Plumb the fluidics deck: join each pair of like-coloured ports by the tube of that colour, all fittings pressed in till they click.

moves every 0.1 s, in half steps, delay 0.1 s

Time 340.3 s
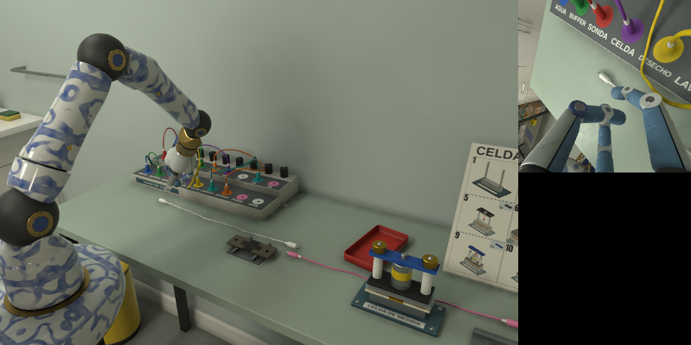C525 R426642536452579538562561451024t500521619i516510646m483510647e423535464

R503532487518522519500
R500526490510512510500
R498516493505504504500
R497508498502500501500
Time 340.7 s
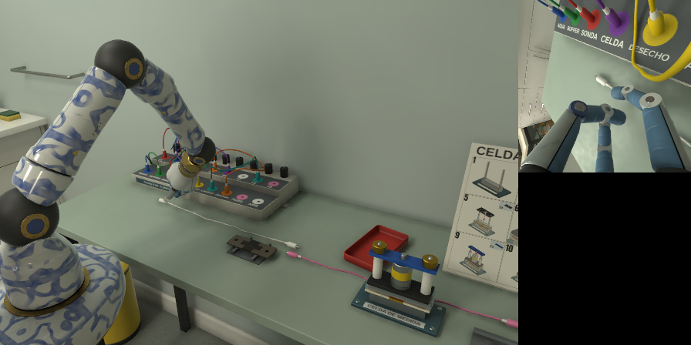C525 R426647534450571550551570450024t500522619i516510646m483510647e430538462

hold
hold
hold
R495506506500498500500
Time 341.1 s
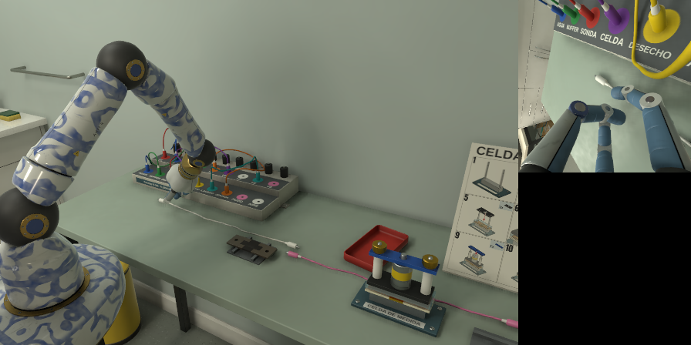C525 R426647534450571550550571450024t500521619i516510646m483510647e430538462

R486514515
R480522523500496500500
R476528525500494500500
R481528518
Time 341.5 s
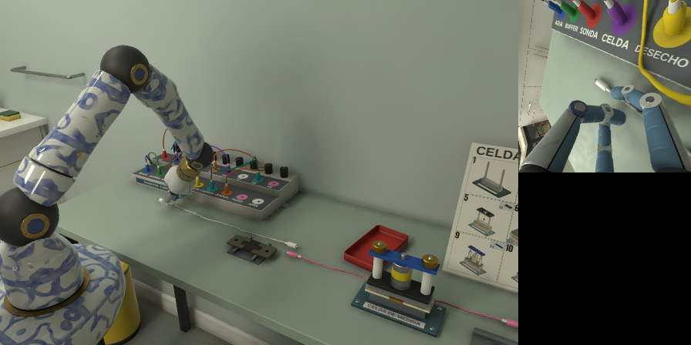C525 R422652538448571548552571452024t500522619i516510646m483510647e431542466

R489524511
R495516504
R499510502
R500506500i501501501
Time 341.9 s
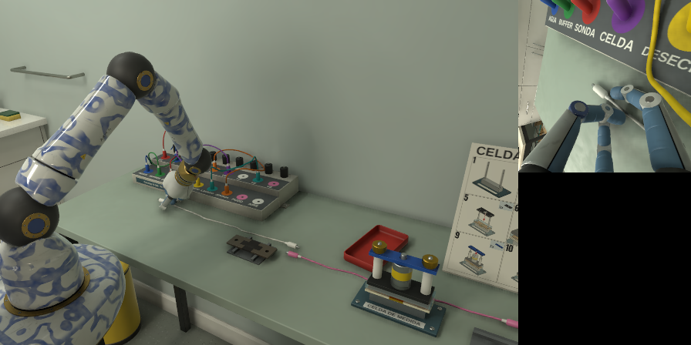C525 R421656539448571548552571452022t500521619i516508646m484508646e432545468

Ri501503502m500504501
Ri502505503m500507502
Ri503507504m499509502
Ri490499501m511500501
Ri478490486m522490486
Ri480490486m520490487
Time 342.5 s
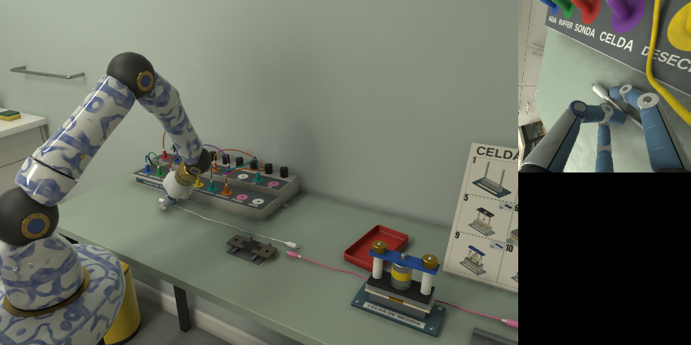C525 R421656539448571548552571452016t500521619i512506647m489507646e432545468

Ri485492488m515493488
Ri486498493m513499493
Ri486500494m513501494
R500500500t500500499
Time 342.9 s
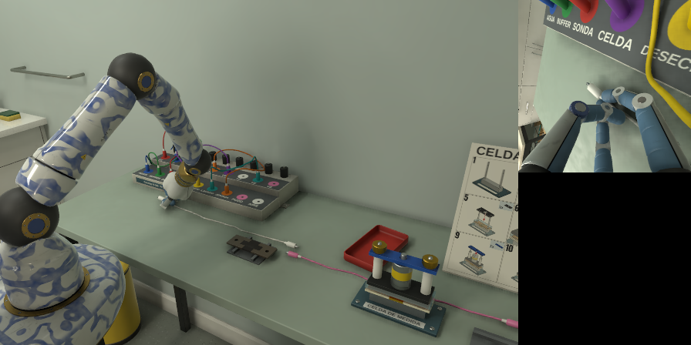C525 R421656539448571548552571452008t500521620i508500642m492501642e432545468

hold
hold
hold
hold
hold
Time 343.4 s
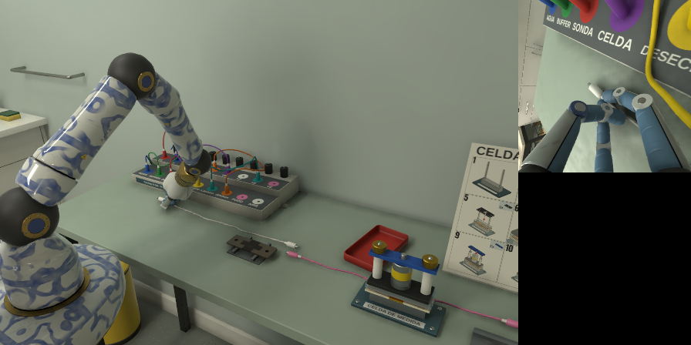C525 R421656539448571548552571452008t500521619i508501643m492502642e432545468

hold
Rt500500501i484494487m517493487
Rt500501498i483493487m517493486
Ri483494488m517494487
Ri484498490m516497489
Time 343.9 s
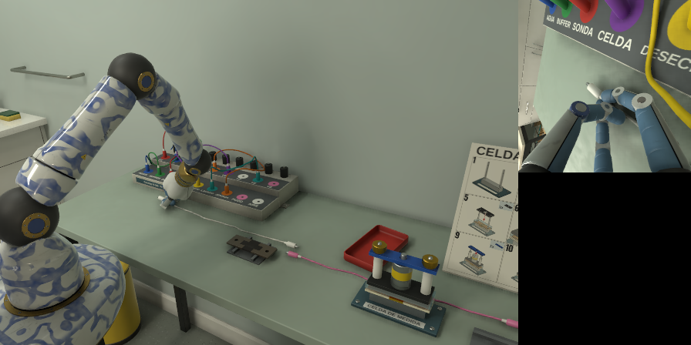C525 R421656539448571548552571452008t500521619i507498641m493498640e432545468

Rm516499490
hold
Rt500500501
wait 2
R500494500
R502484501
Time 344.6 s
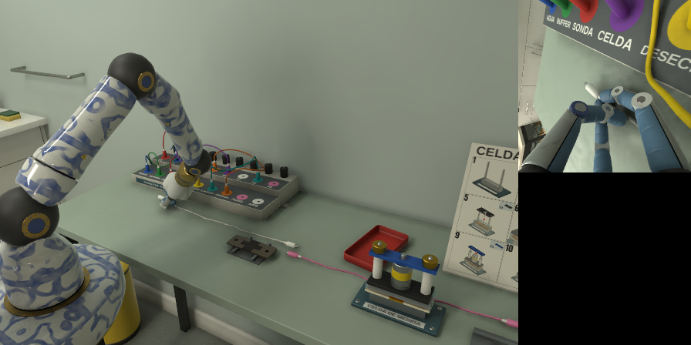C525 R421656539448571548552571452009t500522618i507497640m493498640e432545468

R506466502498496496500
R509450502495492494500
R509434505487484485500
R512422507481476475500
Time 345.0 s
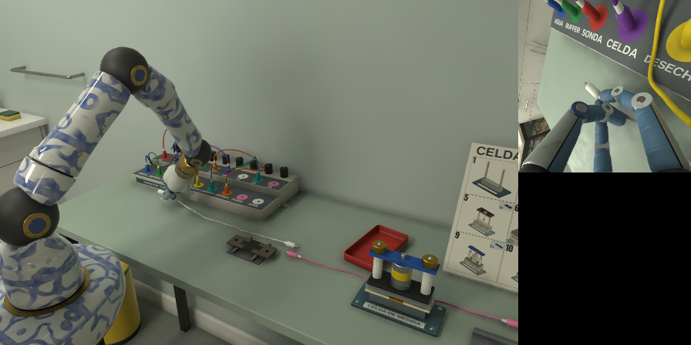C525 R422648539449574544557567452009t500522618i507497640m493498640e425539467

R514416508477472467500
R517416508475468461500
R523418510477466457500
R530422513479466456500
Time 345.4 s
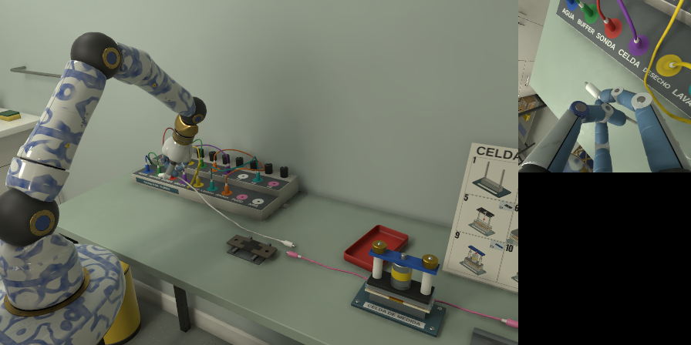C525 R426631541463591520581542459009t500522618i507497640m493498640e411533468

R539430515481466455500
R548438519484466455500
R558452519490466454500
R567466521493466454500
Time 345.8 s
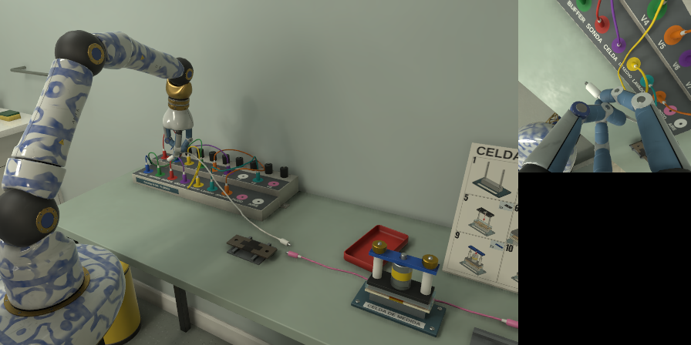C525 R437617544491600502597509478009t500522618i507497640m493498640e405534472

R571480522494466452500
R576490523498466450500
R576498523502466451500
R577504521504466452500
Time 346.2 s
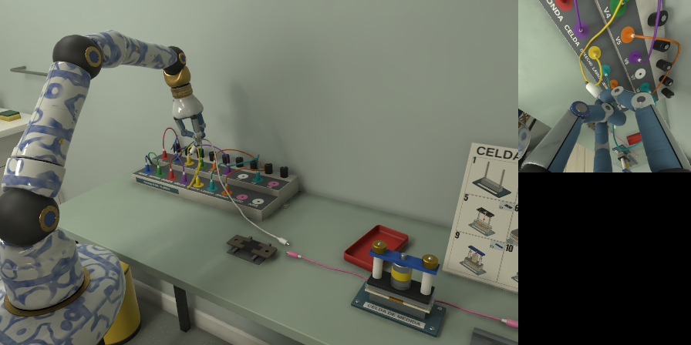C525 R453613548526597502597474503009t500522618i507497640m493498640e402536475

R577512521507466452500
R574520522509464452500
R570530521514464453500
R563540520514468458500
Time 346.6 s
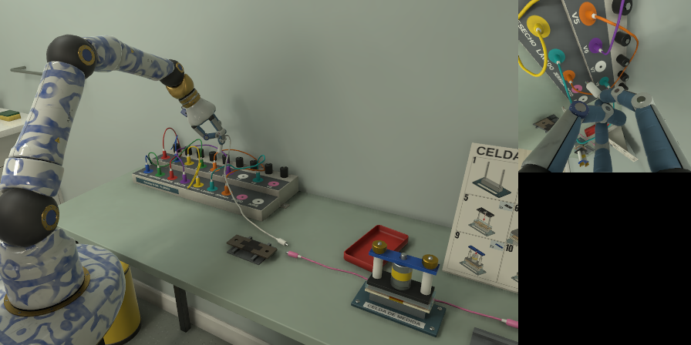C525 R471615553554582517579443523009t500522618i507497640m493498640e398536476

R548546517513474467500
R530544513511480476500
R517532508505488486500
R509520505
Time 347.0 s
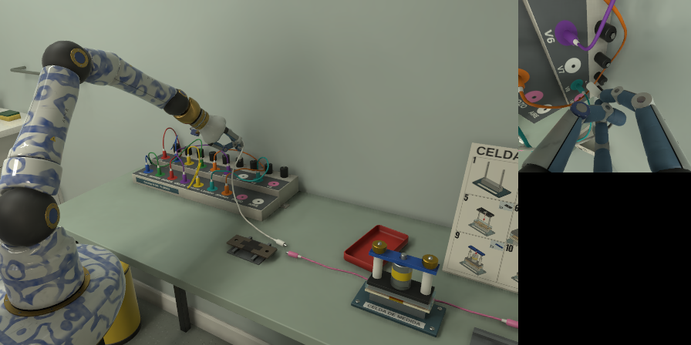C525 R480624557566567533560426530009t500522618i507497640m493498640e393541482

R504512501
R500504500501500498500
hold
hold
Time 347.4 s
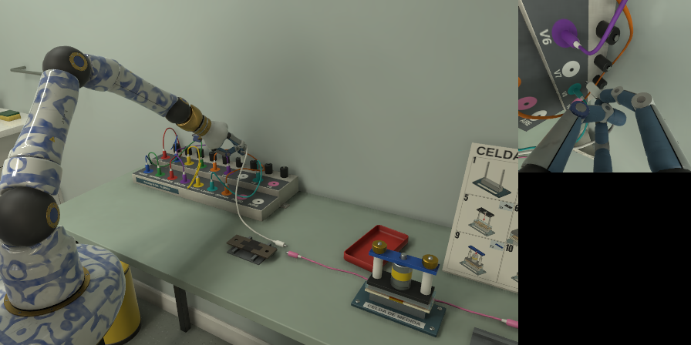C525 R481626557567566534559425530009t500522618i507497640m493498640e392542483

hold
hold
hold
R501502498
R500510497
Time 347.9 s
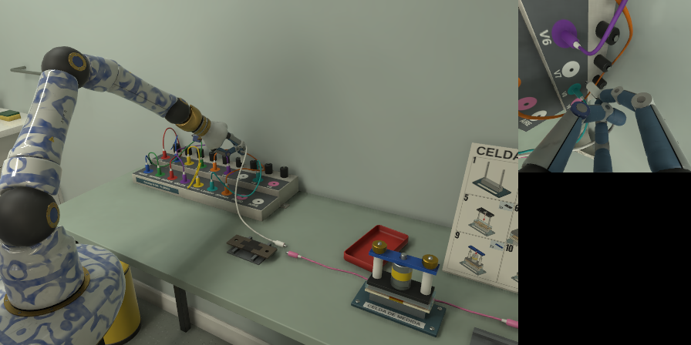C525 R481626557567566534559425530009t500522618i507497640m493498640e392542483

R495522496501500498500
R495534496502500497500
R496538495502500497500
R500532497
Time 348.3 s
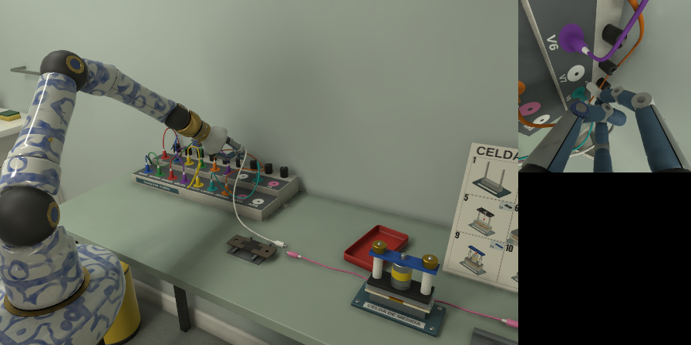C525 R480631556568565534558424529009t500522618i507497640m493498640e387547487

R502524497500500497500
R504516498
R503508500
hold
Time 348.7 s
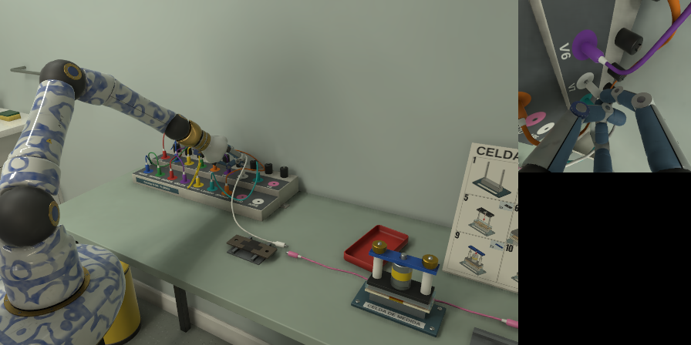C525 R481636556569564535557423529009t500522618i507498641m493498640e385550490

R500504500
R500504500
hold
hold
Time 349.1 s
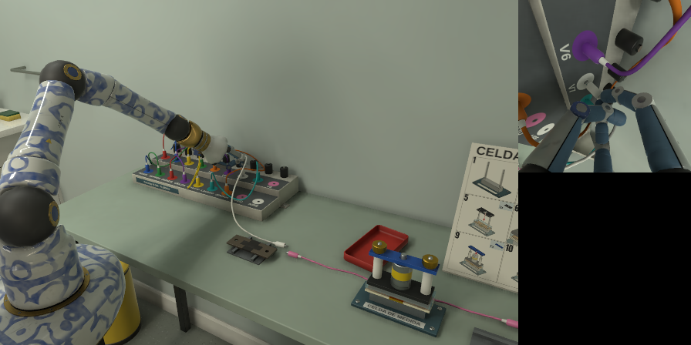C525 R481636555569564535557423529009t500522618i507498641m493499640e385550490

hold
hold
R497510500
R494516498
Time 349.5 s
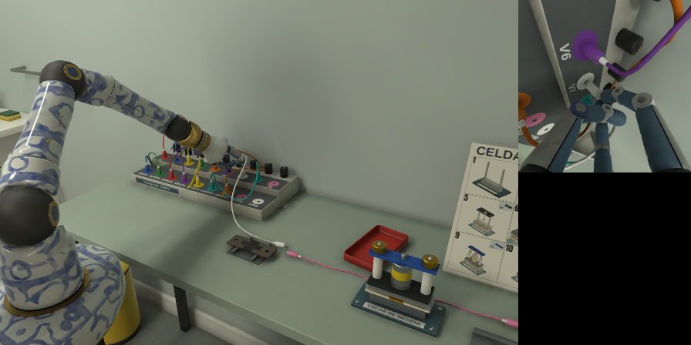C525 R481636555569564535557423529009t500522618i507498641m493499640e385551490

R494520498
R495524496
hold
R500516500
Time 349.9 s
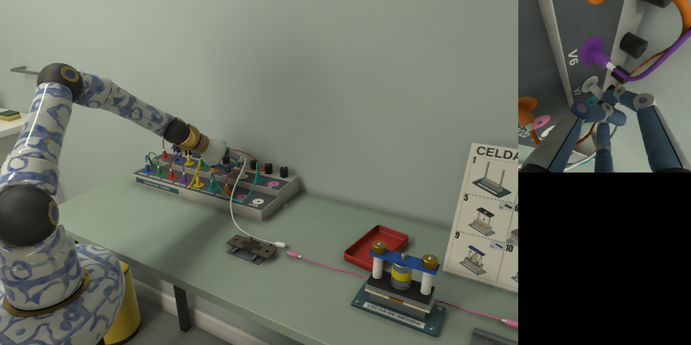C525 R479638555569563535557423529009t500522618i508502641m493503641e383552491

R502514501499500502500t500500499
hold
R503514500t500499500
R501520498t500499501
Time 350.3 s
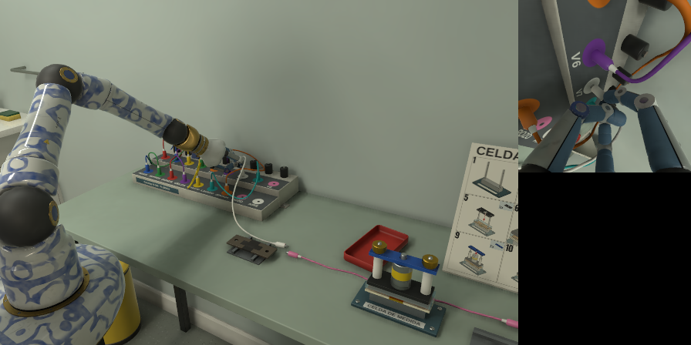C525 R479638555569563535557423528009t500522617i508502641m493504641e383553491

R500526497t500500502m515492489
R497532498
R495534496
hold
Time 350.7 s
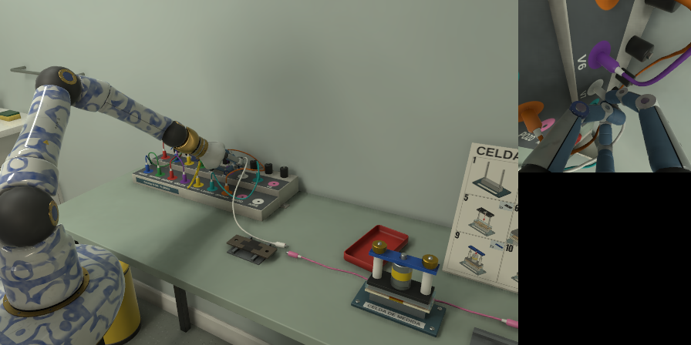C525 R479640554569563535556422528012t500521619i508506643m492507641e380555492

R499524502
hold
hold
R505510504
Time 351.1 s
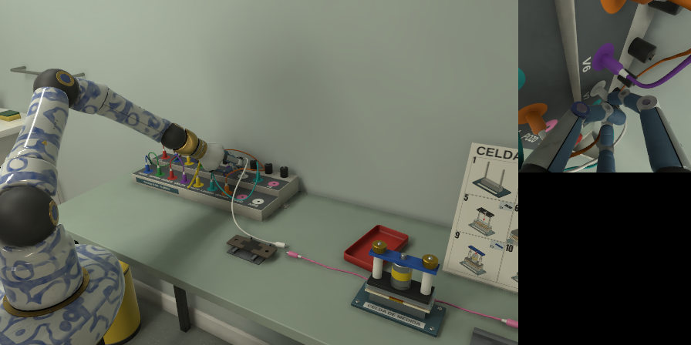C525 R478641554570563535556422528014t500522619i508509643m492509642e380555493

R506498505
R509490505
R508486503
R503488502
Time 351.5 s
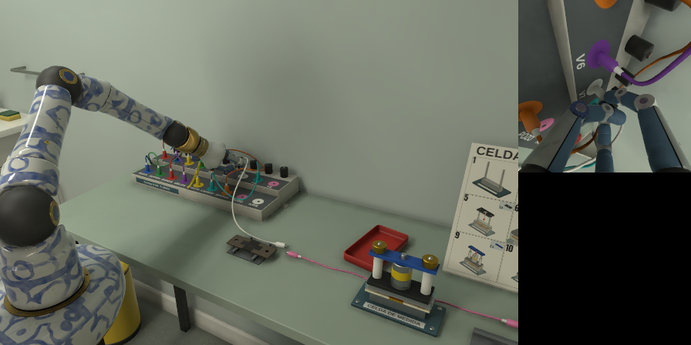C525 R479639555569564535557423529008t500522619i507501641m492501641e383553491

Ri485497491m516497490
Rt500500498i485499491m516499490
R498496499
Ri506504502m495503501
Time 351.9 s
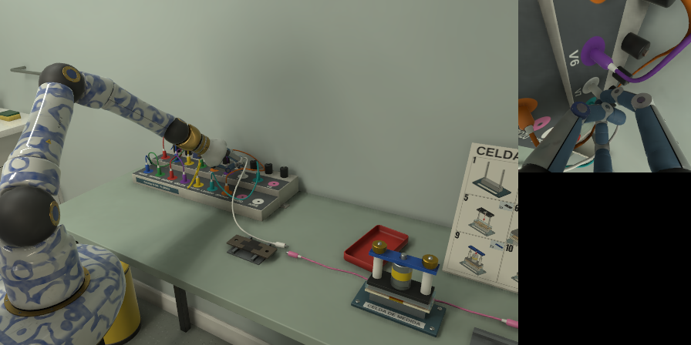C525 R480638555569564534557423529008t500522618i506498641m492498640e384552491

Ri512507501m488507501
Ri510506499m490506499
Rt500500501i514509502m487509503
Ri505506504m496506504
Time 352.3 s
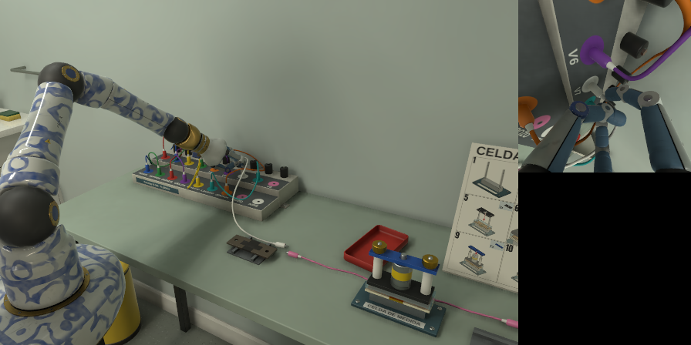C525 R480638555569564535557423529020t500522618i516504640m483504640e384552491

Rt500500502i500504505m501504505
Rm504501504
Ri497500502
Rm502500501
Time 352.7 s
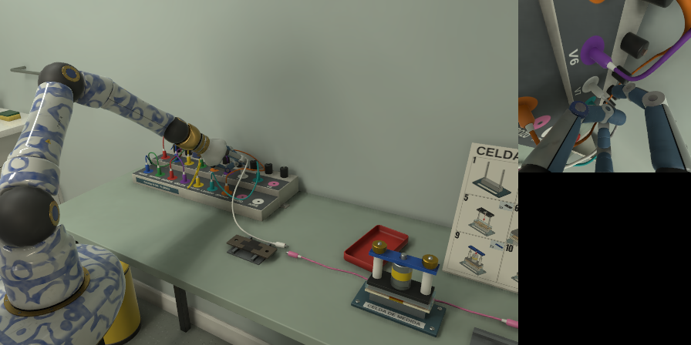C525 R480638555569564535557423529026t500522620i518509646m482509646e384552491

hold
Ri499501500
hold
hold
R497496498
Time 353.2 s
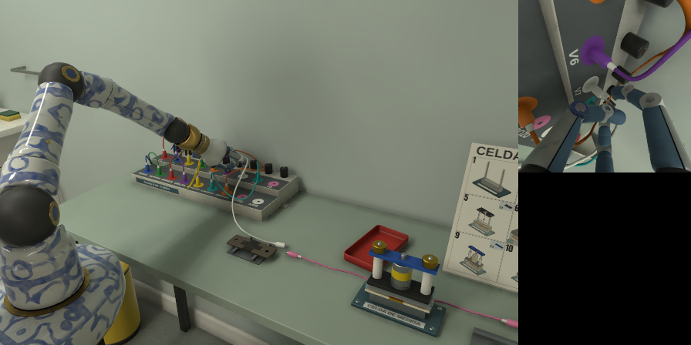C525 R480638555569564535557423529024t500522620i517510646m483509646e384552491

R494490495
R486480492
R483470487
R482454481
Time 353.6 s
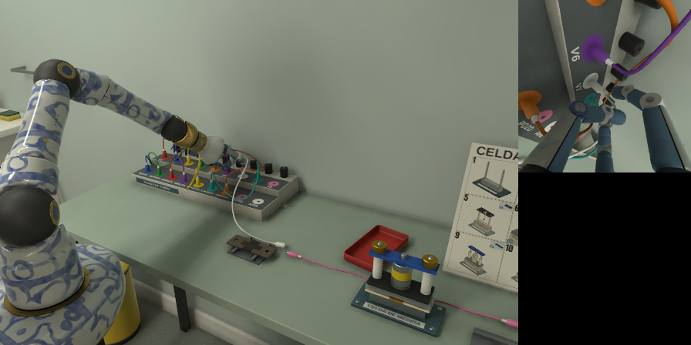C525 R477634553569564535557423529024t500522620i517510646m483509646e382548488

R484438478
R489426474
R494424475e515438441
R497440480e518452451
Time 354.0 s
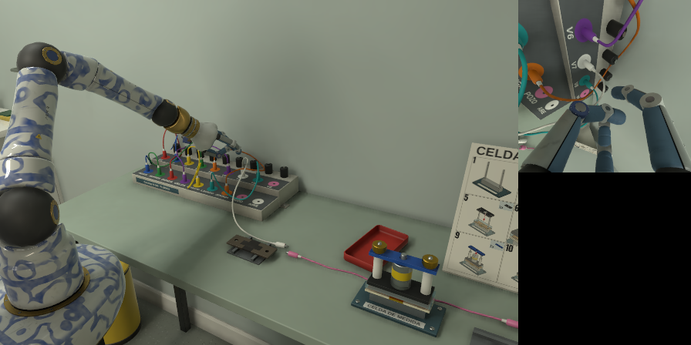C525 R474619548568564535557423529024t500522620i517510646m483509646e382536477

R501460486e512472469
R502480494e504488485
hold
hold
